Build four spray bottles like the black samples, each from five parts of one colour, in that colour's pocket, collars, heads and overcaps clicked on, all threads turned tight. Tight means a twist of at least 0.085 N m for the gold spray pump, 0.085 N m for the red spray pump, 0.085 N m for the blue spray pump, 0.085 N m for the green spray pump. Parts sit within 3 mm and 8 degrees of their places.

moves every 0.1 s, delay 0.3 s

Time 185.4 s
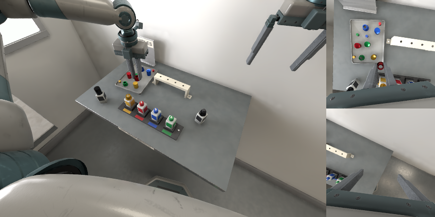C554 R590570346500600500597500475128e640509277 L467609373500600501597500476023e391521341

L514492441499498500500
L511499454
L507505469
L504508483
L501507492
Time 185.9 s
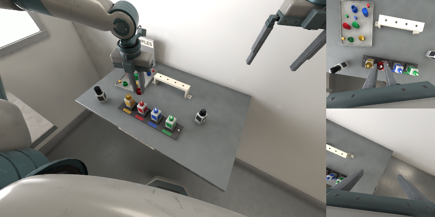C554 R590570346500600500597500475128e640510277 L473603346500600501598500478023e391513339

hold
hold
L500500499
hold
hold
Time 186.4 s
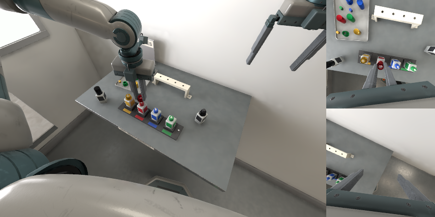C554 R590570346500600500597500475128e640510277 L475606340500600500598500479023e393514340

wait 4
L500502498
L499505498
L499508498e502504503
L499510499e502504503
L499510499e503504503
L499509499
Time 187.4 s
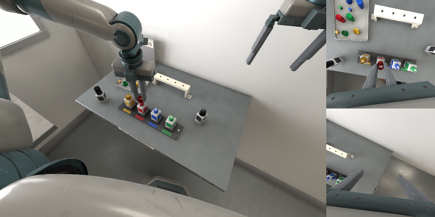C554 R590570346500600500597500475128e640510277 L475607340500600500598500479023e394514341

L500506499
L500504499
L500504499
L500503499
L500502499
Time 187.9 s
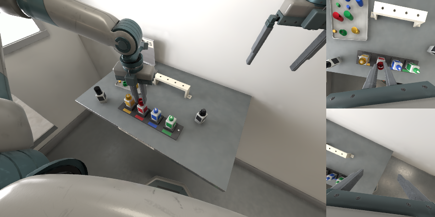C554 R590570346500600500597500475128e640510277 L475611340500600500598500478023e394516341

hold
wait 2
L499503499
L499506499
L500509499
L500511499
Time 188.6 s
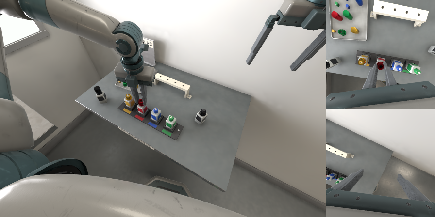C554 R590570346500600500597500475128e640510277 L475612340500600500598500478023e395516342

L500511499
L499511499
hold
L499510499
L499505499
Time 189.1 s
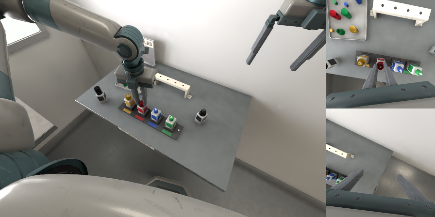C554 R590570346500600500597500475128e640510277 L475615340500600500598500479023e395518343

L499499499
L499495499
L500491499
hold
L500493498
